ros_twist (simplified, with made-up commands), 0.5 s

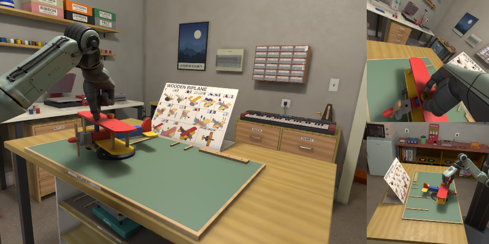R 333 -307 171, 1 0 -100, 89 -45 0, 7, tips 13 38 148, 27 74 150, 8 54 84, -14 50 74. Base. Camera -495 -254 332, 89 -40 -22, -40 -91 5

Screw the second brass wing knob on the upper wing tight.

twist: {linear: {x: 0.000, y: 0.000, z: 0.000}, angular: {x: 0.00, y: 0.00, z: 0.00}}
gripper: {position: 0.015}
thumb: {thumb_x: 0.003, thumb_y: -0.025, thumb_z: 0.004}
index: {index_x: -0.009, index_y: 0.024, index_z: 0.004}
middle: {middle_x: 0.000, middle_y: 0.000, middle_z: 0.000}
ring: {ring_x: 0.000, ring_y: 0.000, ring_z: 0.000}
cmd_vel: {linear: {x: 0.000, y: 0.000}, angular: {z: 0.000}}
